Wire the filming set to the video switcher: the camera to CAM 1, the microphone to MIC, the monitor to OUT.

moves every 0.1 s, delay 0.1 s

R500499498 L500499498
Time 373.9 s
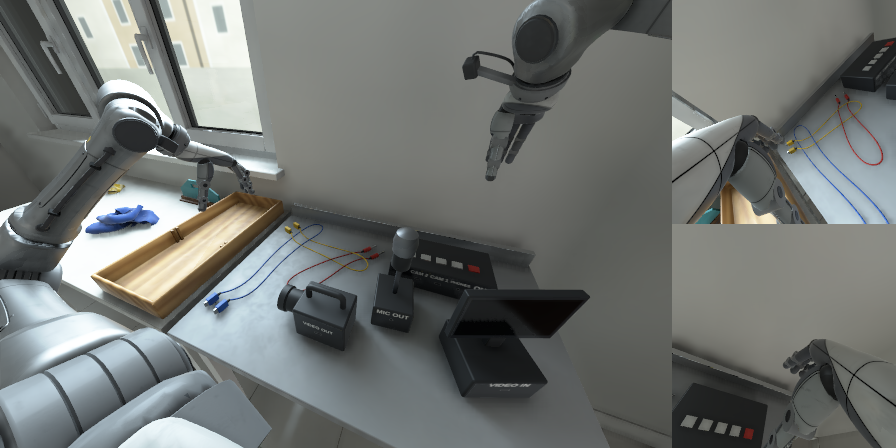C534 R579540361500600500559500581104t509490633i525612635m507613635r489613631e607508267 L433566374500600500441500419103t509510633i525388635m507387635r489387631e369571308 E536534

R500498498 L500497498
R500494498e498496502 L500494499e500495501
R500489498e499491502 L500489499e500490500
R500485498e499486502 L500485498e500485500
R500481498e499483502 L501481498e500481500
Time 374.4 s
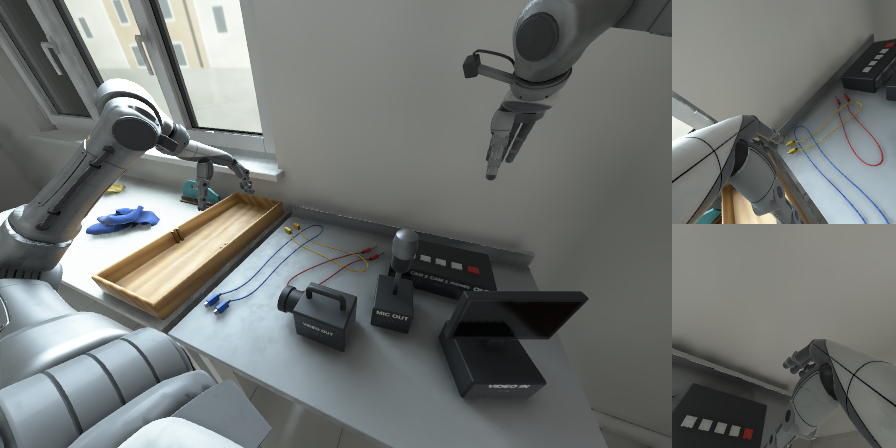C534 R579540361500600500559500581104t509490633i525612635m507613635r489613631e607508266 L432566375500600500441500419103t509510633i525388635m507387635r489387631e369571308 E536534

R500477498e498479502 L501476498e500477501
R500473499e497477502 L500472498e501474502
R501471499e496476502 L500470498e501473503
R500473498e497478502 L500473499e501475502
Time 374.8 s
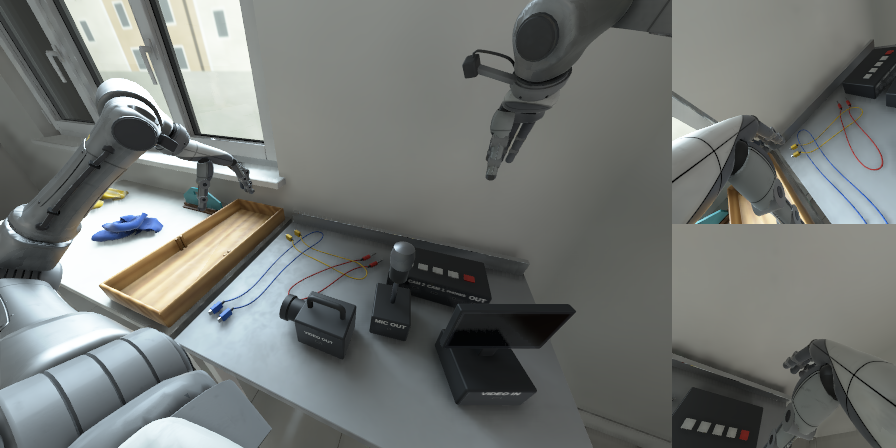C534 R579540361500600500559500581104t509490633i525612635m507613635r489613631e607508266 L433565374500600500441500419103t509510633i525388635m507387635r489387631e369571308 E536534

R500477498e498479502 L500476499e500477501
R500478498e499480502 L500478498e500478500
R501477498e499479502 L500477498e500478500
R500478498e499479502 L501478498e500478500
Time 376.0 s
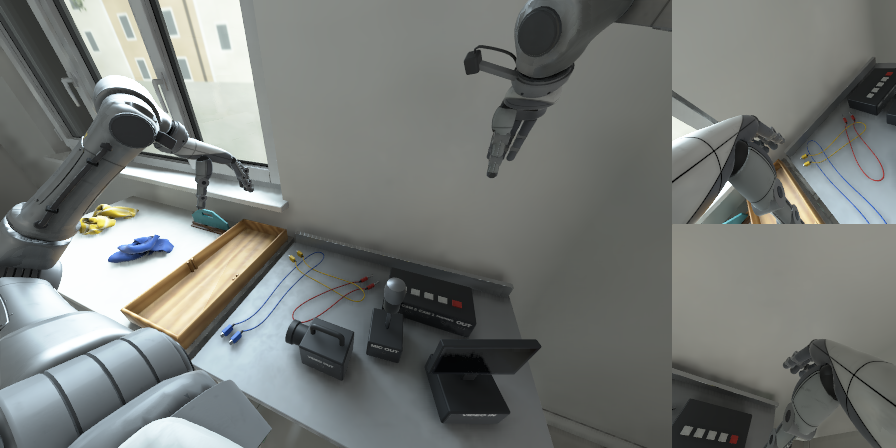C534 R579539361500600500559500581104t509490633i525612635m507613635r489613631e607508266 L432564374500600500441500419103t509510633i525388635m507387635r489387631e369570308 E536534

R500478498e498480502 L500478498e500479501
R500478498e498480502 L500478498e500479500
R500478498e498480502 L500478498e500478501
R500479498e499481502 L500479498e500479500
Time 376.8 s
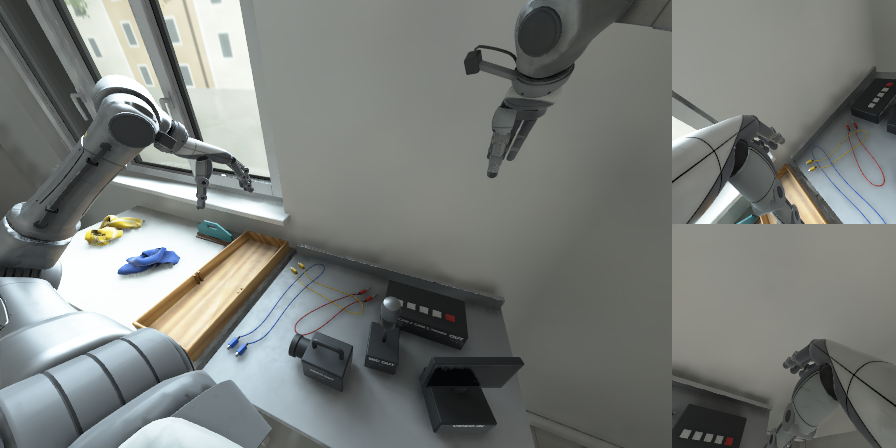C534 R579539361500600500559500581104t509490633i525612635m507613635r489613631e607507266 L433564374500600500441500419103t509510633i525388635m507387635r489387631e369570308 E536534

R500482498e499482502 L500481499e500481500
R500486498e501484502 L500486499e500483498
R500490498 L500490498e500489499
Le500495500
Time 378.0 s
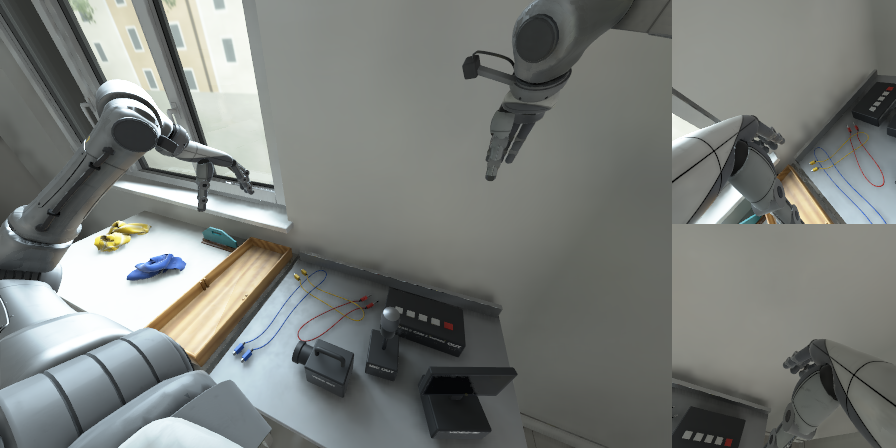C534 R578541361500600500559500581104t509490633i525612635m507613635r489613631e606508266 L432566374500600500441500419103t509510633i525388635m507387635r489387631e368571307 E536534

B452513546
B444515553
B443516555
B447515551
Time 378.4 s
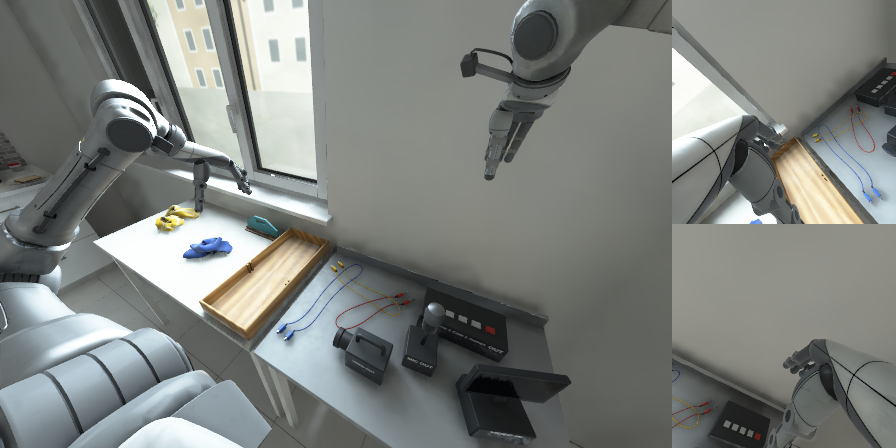C534 R577540361500600500559500581104t509490633i525612635m507613635r489613631e611507265 L431566373501600500441500419103t509510633i525388635m507387635r489387631e374572310 E536534

B457512542
B470508530
B486504515
hold
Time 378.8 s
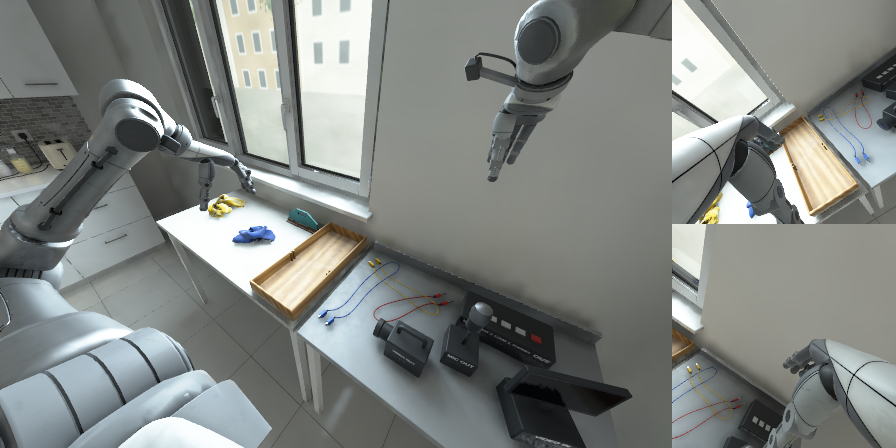C534 R580540362501600500559500581104t509490633i525612635m507613635r489613631e610509267 L434566375501600500441501419103t509510633i525388635m507387635r489387631e371571309 E536534

hold
hold
hold
hold
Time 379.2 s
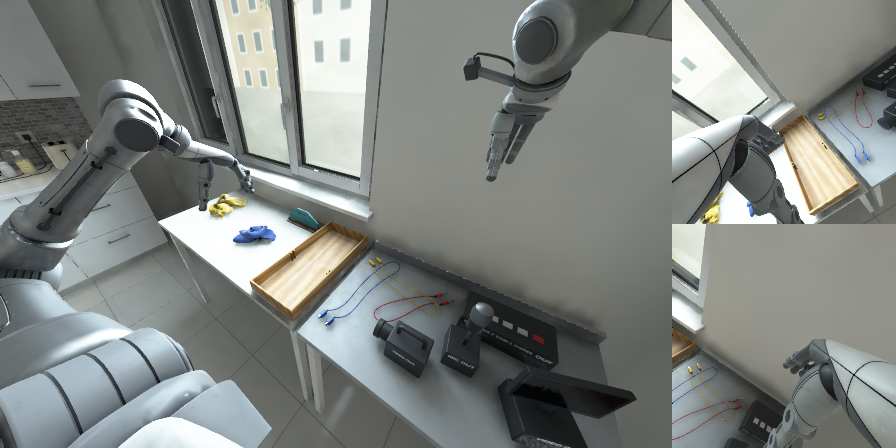C534 R579541361500600499559501581104t509490633i525612635m507613635r489613631e606508266 L432566374500600500441500419103t509510633i525388635m507387635r489387631e368571307 E536534

hold
hold
hold
hold
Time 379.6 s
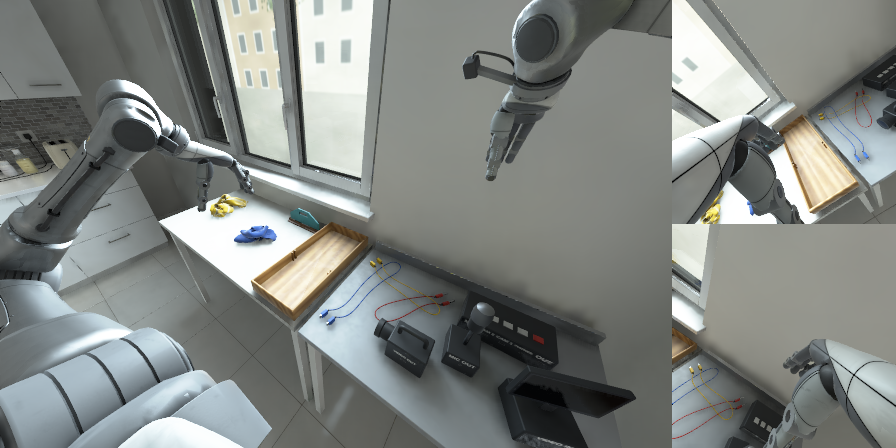C534 R579540361500600500559500581104t509490633i525612635m507613635r489613631e608508267 L433566374500600500441500419103t509510633i525388635m507387635r489387631e369571308 E536534

hold
E493504
E470518
E438537
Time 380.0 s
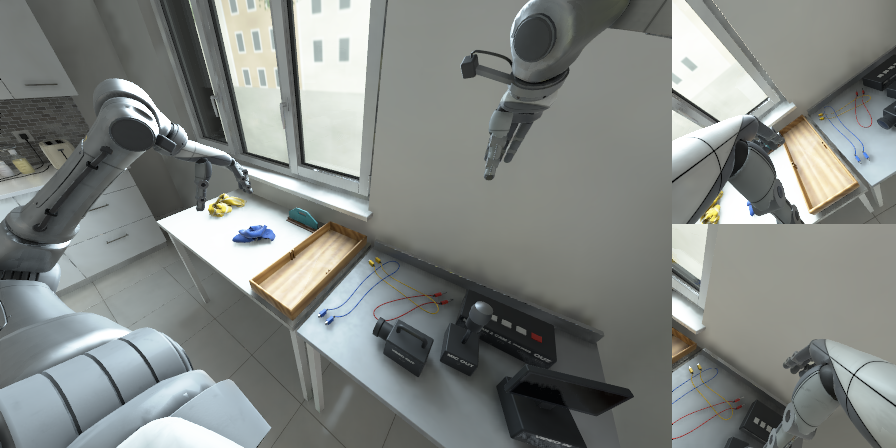C534 R577540362500600500558500581104t509490633i525612635m507613635r489613631e606508268 L431566373500600500442500419103t509510633i525388635m507387635r489387631e368571306 E536534

E408554
E395562
E403557
E433540
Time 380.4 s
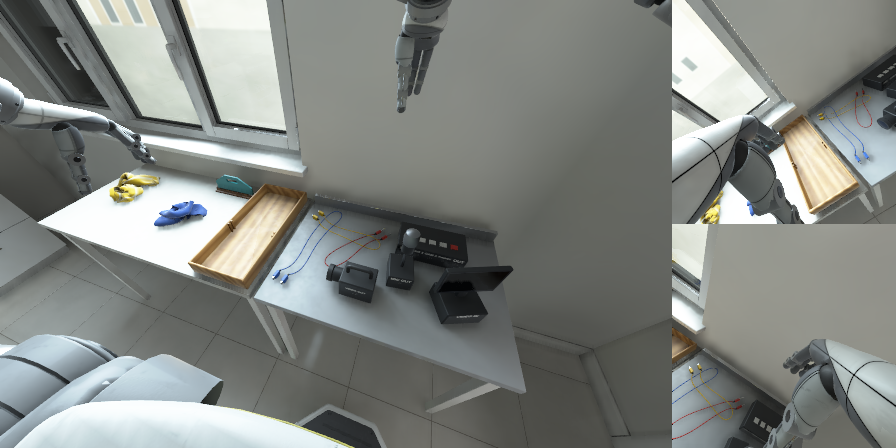C546 R525536383500600500526500597104t509490633i525612635m507613635r489613631e586504304 L384561342500600500474500403103t509510633i525388635m507387635r489387631e349567256 E515546

hold
hold
hold
hold
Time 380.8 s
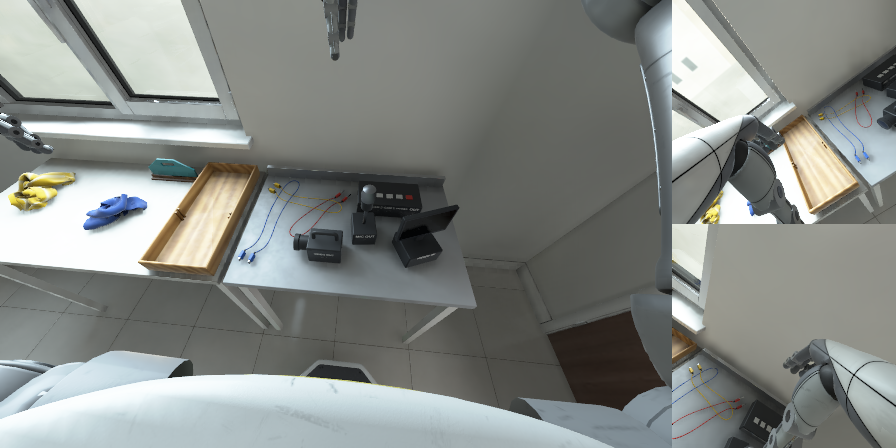C552 R498534386500600500509500600104t509490633i525612635m507613635r489613631e572501319 L366559321500600500491500400103t509510633i525388635m507387635r489387631e347565231 E505552

hold
hold
R511511496500499500500t500501500i500499500m500499500r500499500
R521523493500497500500t501504501i500496501m500495500r500496500
R530533492499496500500t501507500i500493500m500492500r500492500
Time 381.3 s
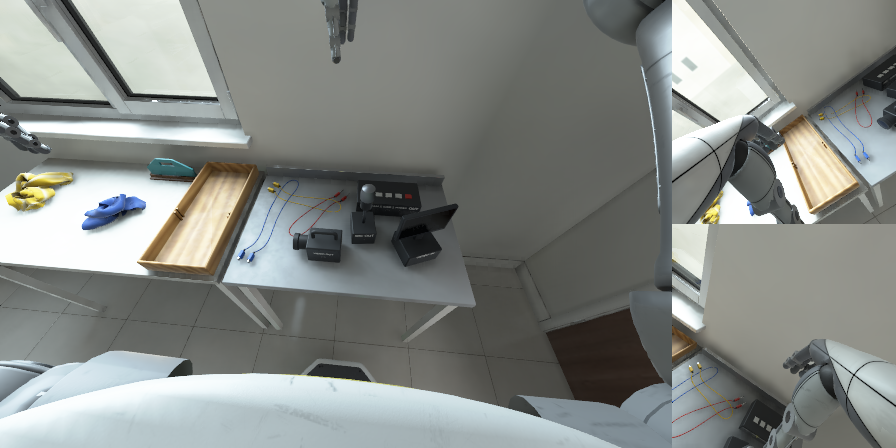C552 R500537385501600500507500600104t509491633i525611635m507612635r489612631e574502320 L366559321500600500491500400103t509510633i525388635m507387635r489387631e347565231 E505552

R533537491499495501500t501509500i500491500m500490500r500490500
R534540490499495501500t502510500i500490500m500490500r500490500
R533540490499495500500t502510500i500490500m500490500r500490500
R533540489499495500500t502510500i500490500m500490500r500490500
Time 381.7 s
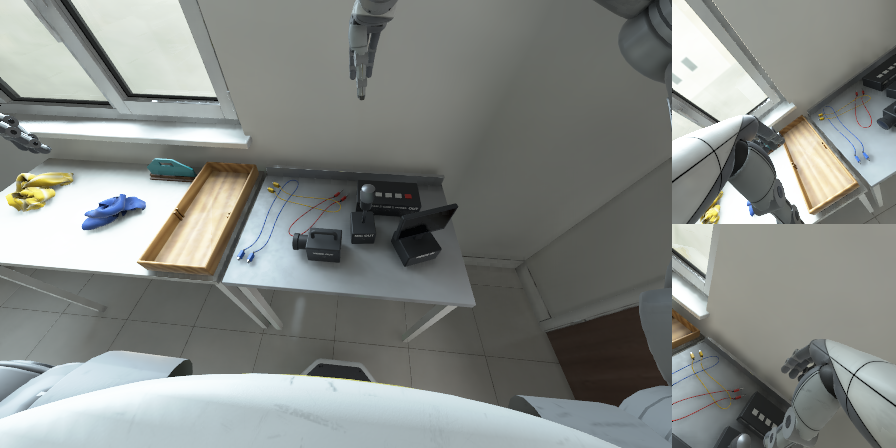C552 R513552382500600500501500600081t511503634i525599636m506599635r489600631e589510319 L366559321500600500491500400103t509510633i525388635m507387635r489387631e346565230 E505552

R533540489499495500500t502510500i500490500m500489500r500489500
R534540489499495500500t502511500i500490500m500489500r500489500
R534541489499495500500t500501500i500499500m500499500r500494500
R534540489499495500500t500509500i500495500m500498500r500495500
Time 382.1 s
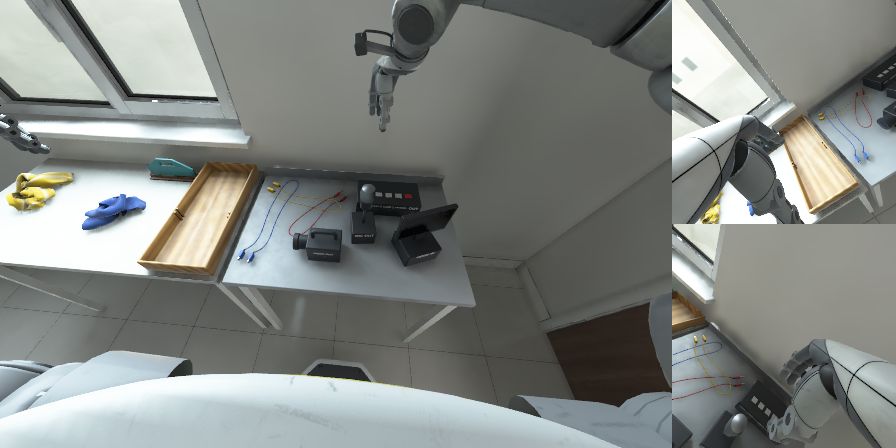C552 R526569378500600499493501600054t513515634i525586636m506586635r489586631e605520315 L366559321500600500491500400103t509510633i525388635m507387635r489387631e347565231 E505552

R533540489499496500500t500499500i500498500m500498500r500499500
R533540488500496500500t500503500i500495500m500495500r500498500
R533540488500496500500t500504500m500499500
R533540487500496501500t501518497i499490498m500496499
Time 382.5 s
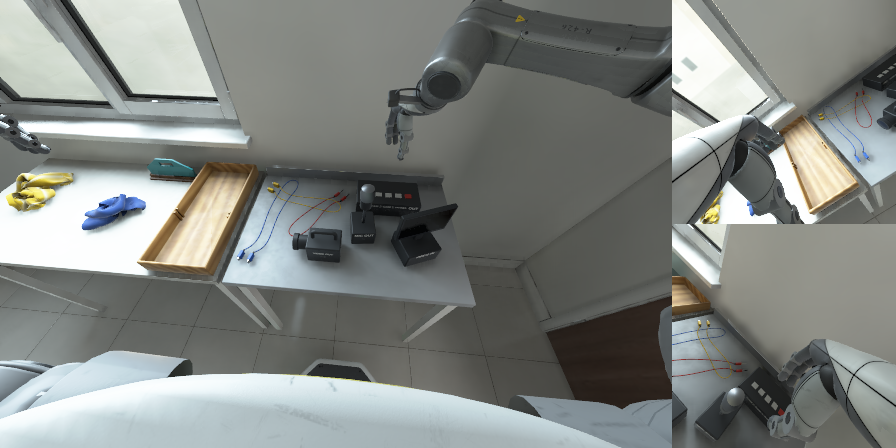C552 R537584375501600499488501599051t513517634i525584636m506584635r489584631e618529309 L366559321500600500491500400103t509510633i525388635m507387635r489387631e346565230 E505552

R533540488500496501500t500501500i500499500m500498500r500499500
R533540488500495500500
R533540488500495500500
R532539487500496500500
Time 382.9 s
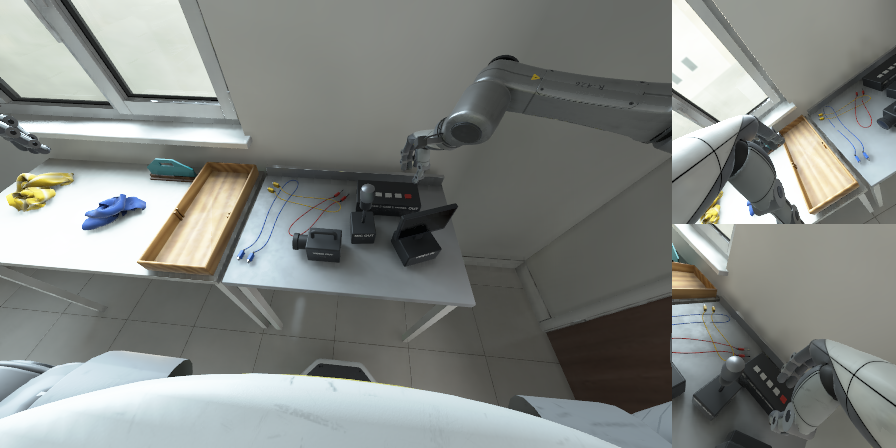C552 R552603370500600499480501598044t514521634i525581636m506582635r489582631e629537300 L366559321500600500491500400103t509510633i525388635m507387635r489387631e346565231 E505552

R531538487500497500500
R528533488501497501500
R524528490501497501500
R519522492
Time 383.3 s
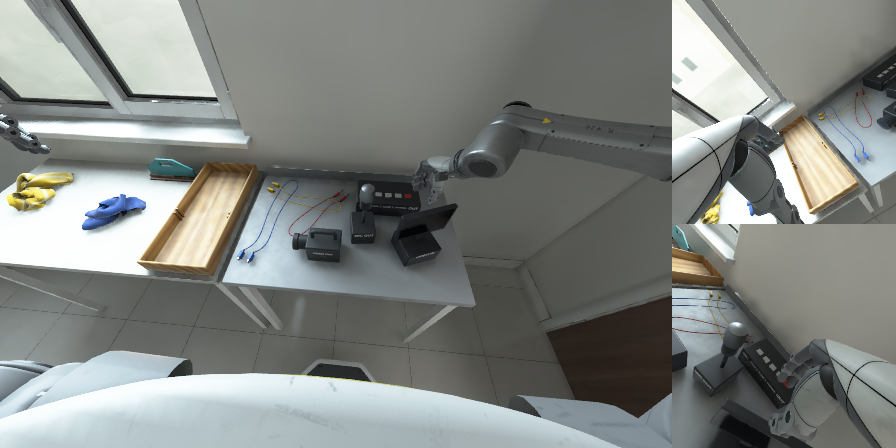C552 R564618365500600500475500597046t514520634i525581636m506582635r489582631e637544291 L366559321500600500491500400103t509510633i525388635m507387635r489387631e346565231 E505552

R515517493500499500500
R511513494500499500500
R509510496
R505506497
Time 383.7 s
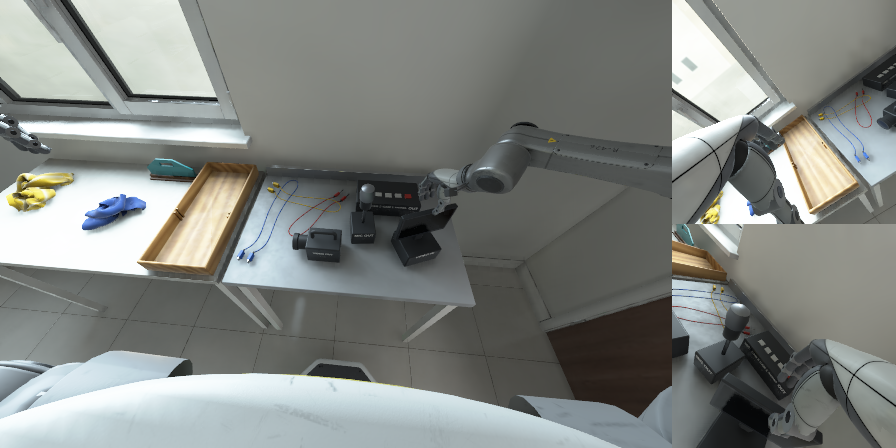C552 R570625363500600500473500596046t514520634i525581636m506582635r489582631e641547286 L366559321500600500491500400103t509510633i525388635m507387635r489387631e346565231 E505552

R502501498501500500500
hold
hold
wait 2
R501499498
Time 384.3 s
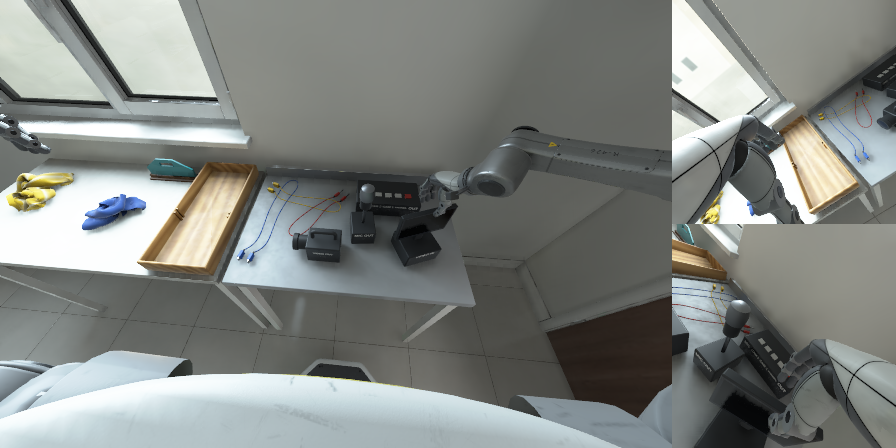C552 R570626363500600500473500596046t514520634i525581636m506582635r489582631e641548286 L366559321500600500491500400103t509510633i525388635m507387635r489387631e346565231 E505552

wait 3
R500507499
R500514499
R500518499
R501517500
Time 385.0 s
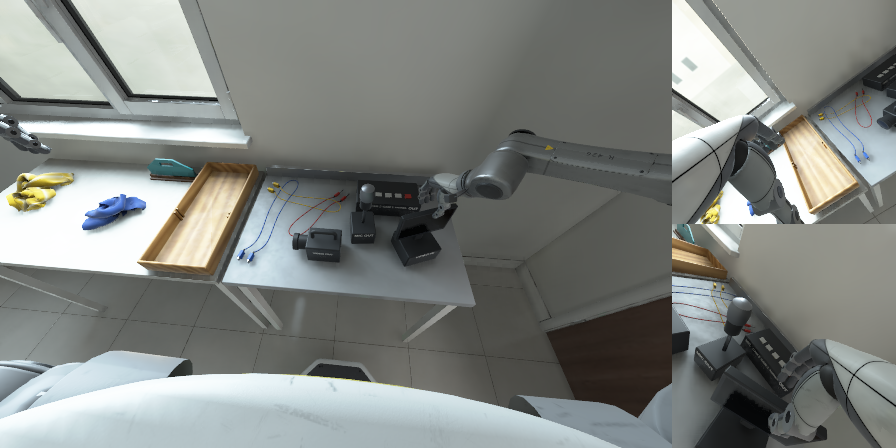C552 R570629363500600500473500596046t514520634i525581636m506582635r489582631e641549286 L366559321500600500491500400103t509510633i525388635m507387635r489387631e346565231 E505552

R501515500
R501513499
R501509498
hold
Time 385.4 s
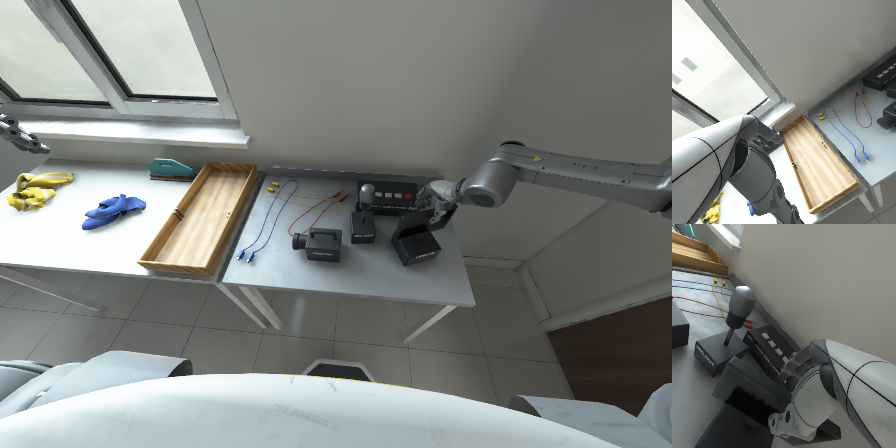C552 R570636363500600500473500596046t514520634i525581636m506582635r489582631e640553287 L366559321500600500491500400103t509510633i525388635m507387635r489387631e346565231 E505552

hold
Rt500501500i500497500m500498500r500498500
Rt501504500i500494500m500495500r500495500
Ri500494500m500495500r500495500
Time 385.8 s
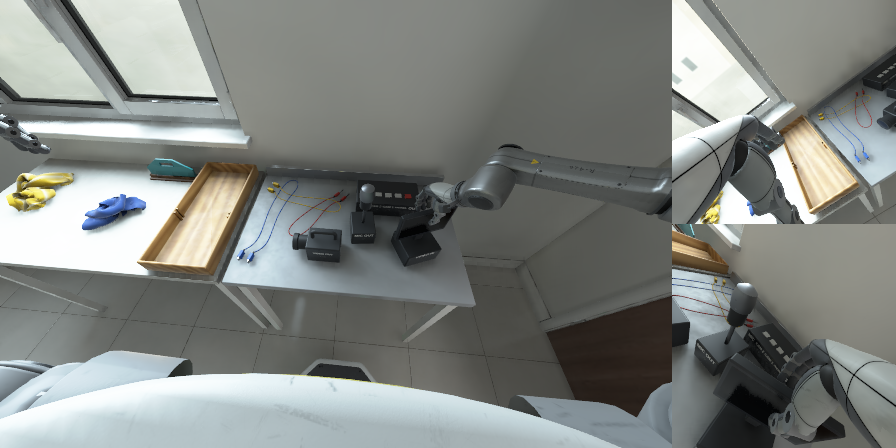C552 R570637363500600500473500596045t514520634i525581636m506581635r489582631e640554287 L366559321500600500491500400103t509510633i525388635m507387635r489387631e346565231 E505552

Rt501504500i500494500m500495500r500495500
Rt501504500i500494500m500495500r500495500
Ri500494500m500495500r500495500
Rt501503500i500494500m500495500r500495500
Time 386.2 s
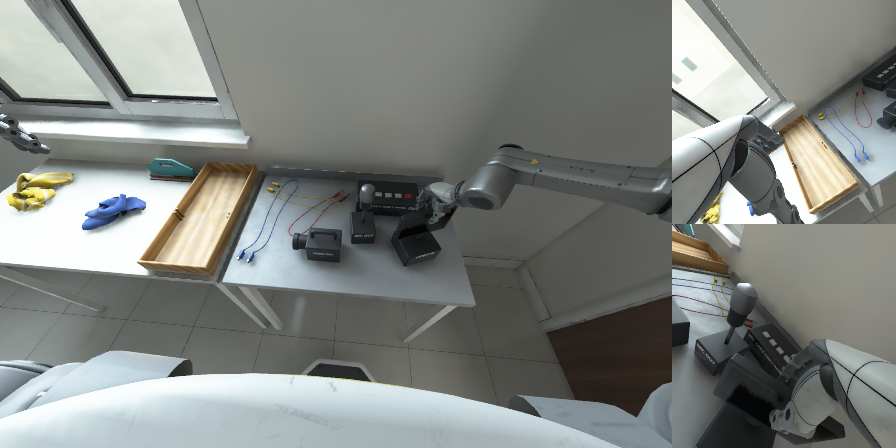C552 R570637363500600500473500596032t514525634i525572636m506574635r489575631e640554287 L366559321500600500491500400103t509510633i525388635m507387635r489387631e346565231 E505552

Rt501504500i500494500m500495500r500495500
Ri500494500m500495500r500495500
Rt501504501i500494500m500495500r500495500
Rt501504501i500494500m500495500r500495500
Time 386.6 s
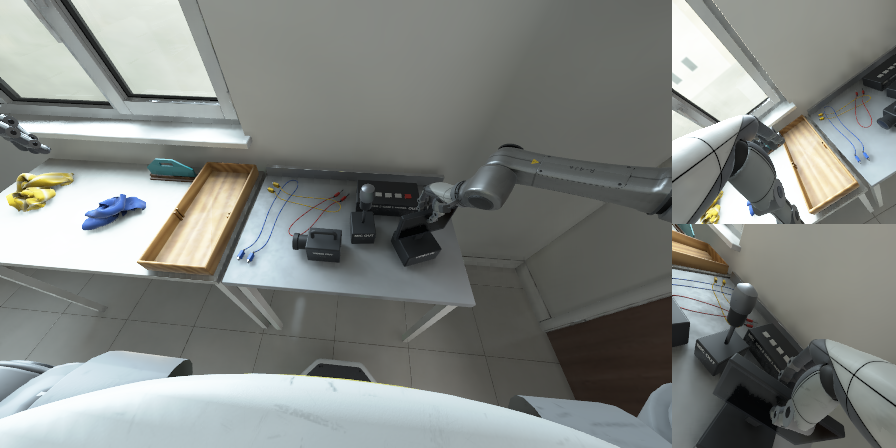C552 R570637363500600500473500596021t515529634i525565636m506568635r489568631e640554287 L366559321500600500491500400103t509510633i525388635m507387635r489387631e346565231 E505552

Rt501505500i500493500m500495500r500495500
Rt500500499i500494500m500495500r500495500
Ri500498499m500495500r500495500
Rm500494499r500495500
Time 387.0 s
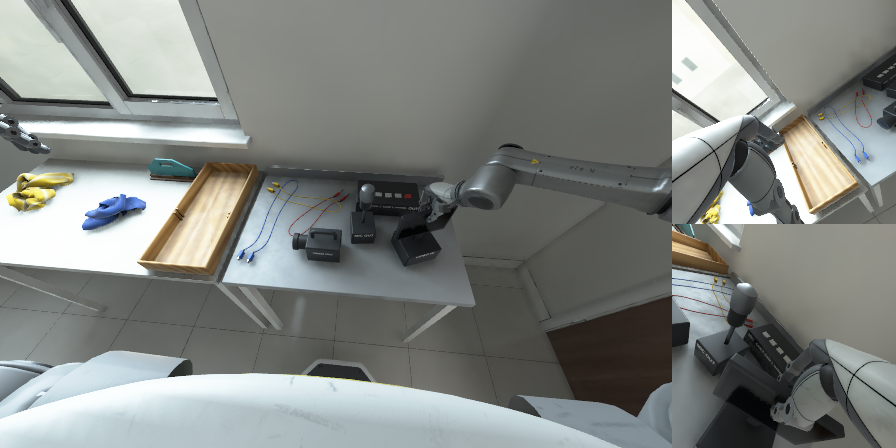C552 R570636363500600500473500596014t515531635i525560637m506561636r489562632e640554287 L366559321500600500491500400103t509510633i525388635m507387635r489387631e346565231 E505552

Rt501509498i499492497m500499499r500493500
Rt502522494i497485495m500497497r500497499
Rt504533489i495480493m500493496r500494498
Rt504535487i495479491m499492496r500493497
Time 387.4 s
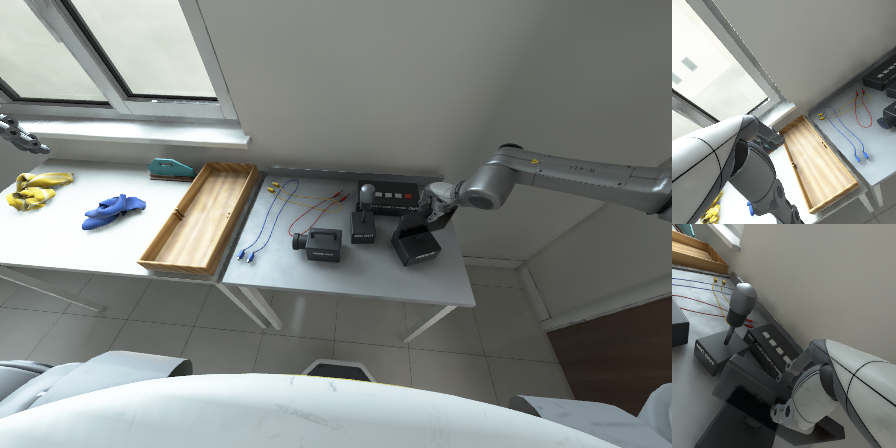C552 R570637363500600500473500596012t515531634i526558636m506559635r489559633e640554287 L366559321500600500491500400103t509510633i525388635m507387635r489387631e346565230 E505552

Rt504534486i497477490
Rt504534486m499491496
Rt504534486
Rt503534486m500492496r500492496
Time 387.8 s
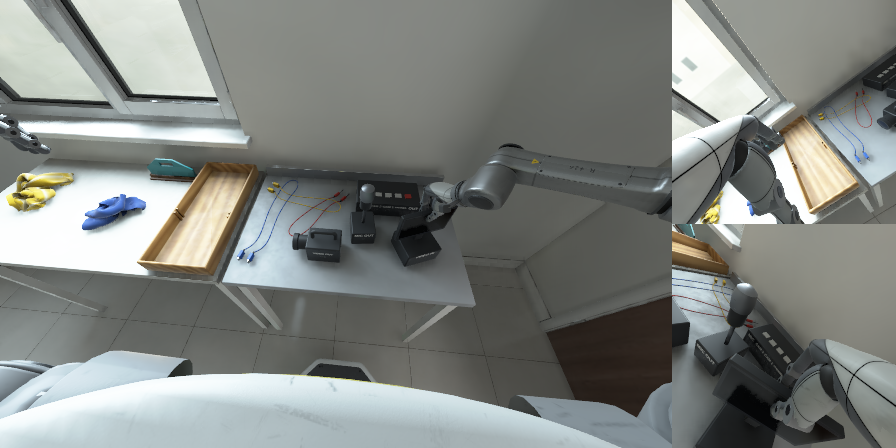C552 R570636363500600500473500596010t516532634i524558637m506559635r488559632e640553287 L366559321500600500491500400103t509510633i525388635m507387635r489387631e346565231 E505552

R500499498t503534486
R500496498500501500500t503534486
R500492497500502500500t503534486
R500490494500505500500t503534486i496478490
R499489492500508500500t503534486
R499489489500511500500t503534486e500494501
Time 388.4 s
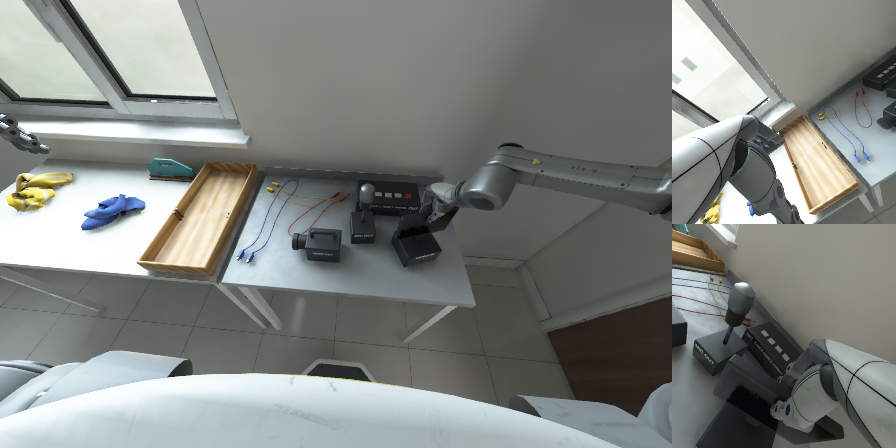C553 R570636361500600500478500598010t515532634i525557637m506559635r488559632e640553286 L366559321500600500491500400103t509510633i525388635m507387635r489387631e346565230 E505552

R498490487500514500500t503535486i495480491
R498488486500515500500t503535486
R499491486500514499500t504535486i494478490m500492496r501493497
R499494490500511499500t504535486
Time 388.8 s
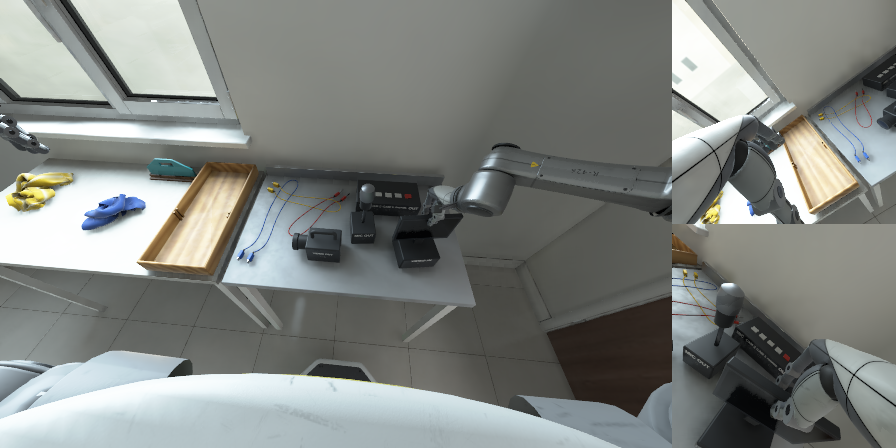C553 R570634357499600500494500600010t515531635i526557637m506558635r488558632e640553286 L366559321500600500491500400103t509510633i525388635m507387635r489387631e346565230 E505552

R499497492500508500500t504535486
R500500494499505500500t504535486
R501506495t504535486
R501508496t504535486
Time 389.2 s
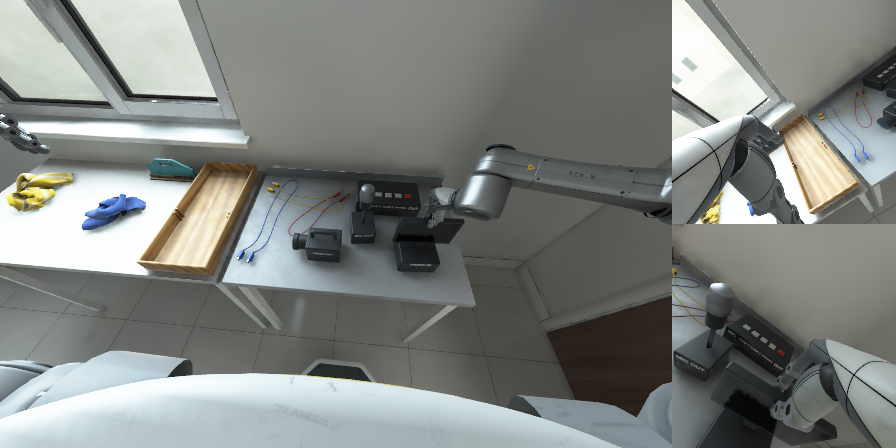C552 R570633355499600501507499600010t515532635i526557637m507558635r489559632e640553287 L366559321500600500491500400103t509510633i525388635m507387635r489387631e346565231 E505552

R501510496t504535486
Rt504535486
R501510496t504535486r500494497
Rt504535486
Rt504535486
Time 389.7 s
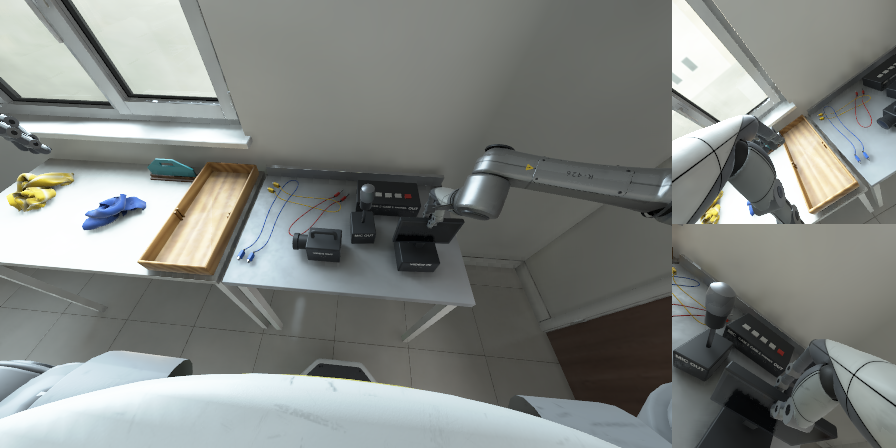C552 R570633356500600501507499600010t515532634i526557636m507558634r489559632e640554288 L366559321500600500491500400103t509510633i525388635m507387635r489387631e346565231 E505552

R501515496t503526492i496483493m499494497r500496498
Rt501509498i499494498m500498499r500499500
R501514496t500500499i500501500m500501500r500501500
Rt500500499
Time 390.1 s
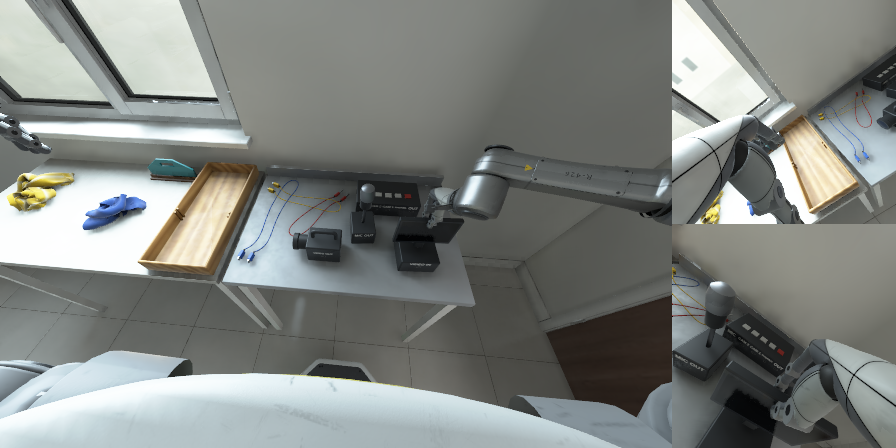C552 R570634356500600501507499600011t515531635i527558637m506559634r489560632e640554288 L366559322500600500491500400103t509510633i525388635m507387635r489387631e346565232 E505552

Rt500499500i499500500m500501500r500501500
Ri499501500
Rt500498500i500504500m500503500r500503500
Rt499496500i500509500m500508500r500505500
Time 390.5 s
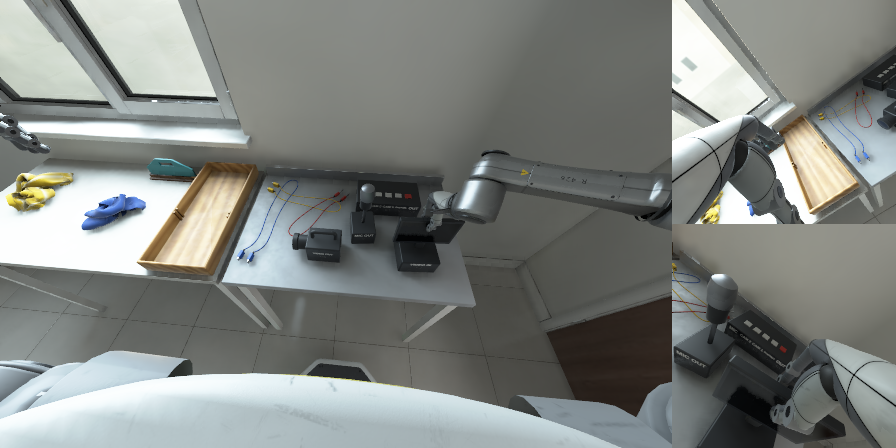C552 R570636355500600500507500600015t515529634i526560637m506561635r489562632e640556287 L366559321500600500491500400103t509510633i525388635m507387635r489387631e346565231 E505552

Rt499495500i500514498m500511500r500512500
Rt499494500i499514498m500513501r500514499
Rt499493500i499512499m500511501r500512499
Rt499492499i499509500m500509500r500509500
